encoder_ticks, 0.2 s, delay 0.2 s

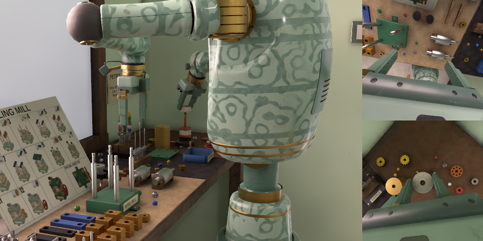R joints 20 80 -41 114 60 -73 -83, 420 -479 161, 42 -27 -87, -53 -85 0, 45. L joints 91 35 -102 124 109 -96 120, 346 118 220, 1 1 -100, 2 -100 -1, 110. Torso joints 412. Base. Camera -320 1424 491, 36 -91 -19, -93 -37 1
2278,2953,1586,3346,2732,1212,1098,45,3088,2450,884,3462,3290,953,3416,110,412,0,0,2048

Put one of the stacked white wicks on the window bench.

2257,3037,1586,3349,2757,1296,1065,40,3088,2450,884,3462,3290,953,3417,110,412,0,0,2048
